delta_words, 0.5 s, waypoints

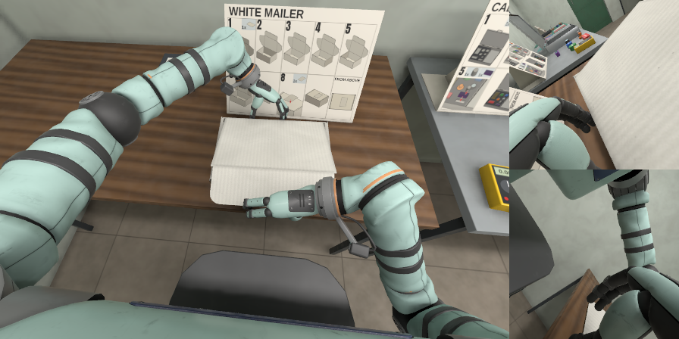R 11 401 122, -44 88 14, -90 -44 -5, 40, tips 13 13 104, 18 66 106, 3 66 105. L 30 473 412, -2 97 -24, -100 -2 3, 68, tips 12 1 105, 17 -80 106, 3 -80 105. Base. Head 6 54. Camera 568, -1 88 47, 100 1 0

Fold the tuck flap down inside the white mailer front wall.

R left 1 down 8 away 1 tipaway 1 tipleft 1 close 1t500500500i500500500m500500500 L right 1 tipaway 0 close 1t501500500i500500500m500500500 B500500500
